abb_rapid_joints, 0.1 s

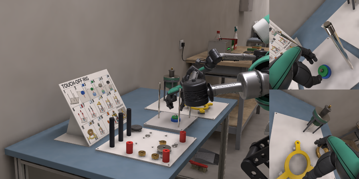R joints 91 67 -79 125 -127 96 -92, 487 -262 137, 0 0 -100, 83 -56 0, 96, tips 15 -12 123, 21 106 124, 4 106 125, -13 107 122, -28 104 102. L joints 86 31 -83 108 46 -79 69, 521 5 82, 0 0 -100, -99 16 0, 41, tips 15 -18 124, 24 -74 125, 6 -75 125, -10 -43 56, -22 -42 51. Torso joints 226. Base. Camera -87 1592 587, 46 -86 -24, -88 -47 1
T_ROB_R: MoveAbsJ [90.8,66.5,-78.6,124.9,-127.2,95.6,-92.0], vmax, fine, tool0;
T_ROB_R: g_MoveTo 96.0;
T_ROB_R: Set_thumb [15.0,-12.0,123.1];
T_ROB_R: Set_index [21.1,105.7,124.2];
T_ROB_R: Set_middle [4.0,106.3,125.3];
T_ROB_R: Set_ring [-12.5,106.7,121.6];
T_ROB_R: Set_little [-28.1,104.4,102.2];
T_ROB_L: MoveAbsJ [86.2,31.0,-83.3,107.9,45.7,-79.4,68.9], vmax, fine, tool0;
T_ROB_L: g_MoveTo 41.2;
T_ROB_L: Set_thumb [15.4,-18.2,124.4];
T_ROB_L: Set_index [24.0,-74.2,125.2];
T_ROB_L: Set_middle [6.0,-74.7,125.2];
T_ROB_L: Set_ring [-10.0,-42.8,56.4];
T_ROB_L: Set_little [-22.1,-41.7,51.2];
Set_torso [225.7];
Set_base [0.0,0.0,0.0];

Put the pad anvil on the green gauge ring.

T_ROB_R: MoveAbsJ [90.9,66.5,-78.4,124.9,-127.1,95.7,-92.0], vmax, fine, tool0;
T_ROB_L: MoveAbsJ [91.6,31.0,-79.6,108.0,53.2,-83.0,66.9], vmax, fine, tool0;
T_ROB_L: g_MoveTo 62.6;
T_ROB_L: Set_thumb [15.4,-7.2,124.4];
T_ROB_L: Set_index [24.0,-86.2,125.2];
T_ROB_L: Set_middle [6.0,-86.7,125.2];
T_ROB_L: Set_ring [-10.0,-40.8,63.4];
T_ROB_L: Set_little [-21.1,-39.7,57.2];
Set_torso [224.8];
